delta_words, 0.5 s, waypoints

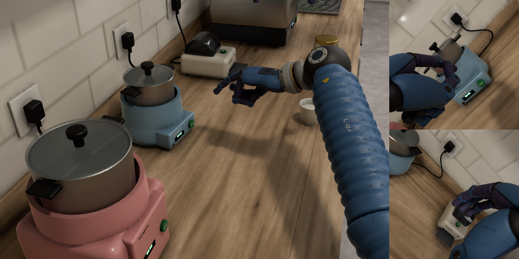R 215 305 1060, 0 100 0, -94 0 35, 116, tips 15 -27 139, 23 111 142, 6 111 142, -11 111 137. L 90 492 823, -37 91 21, 79 42 -45, 0, tips 35 -90 107, 30 -118 142, 5 -31 67, -8 -29 61. Camera 606, -2 55 84, 100 4 0

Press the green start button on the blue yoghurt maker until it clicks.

R away 1 L right 2 up 6 near 2 tipaway 0i500500500m500500501r500501500
